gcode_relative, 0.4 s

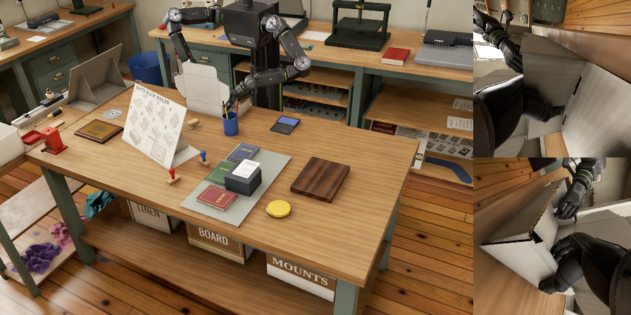R 523 -47 47, 53 3 -85, 3 100 5, 43, tips 9 5 104, 19 61 105, 4 61 105, -11 61 102, -23 63 91. L 500 151 24, 66 2 -75, -10 99 -6, 0, tips 12 -32 104, 18 -42 105, 3 -42 104, -10 -39 102, -23 -41 91. Base. Camera 2040 1519 1155, -62 -53 -58, -61 79 -7

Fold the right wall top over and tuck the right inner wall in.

T1 G91 G1 X0.5 Y-8.5 Z-3.8 A0.1 B-1.7 C0.3 S36.6
T1 M100 (thumb) 2.0 1.3 0.7
T1 M100 (index) -1.2 0.3 0.0
T1 M100 (middle) 0.4 -8.2 -0.8
T1 M100 (ring) 0.0 -7.3 0.1
T1 M100 (little) 0.0 -8.2 0.0
T2 G91 G1 X0.0 Y0.3 Z0.0
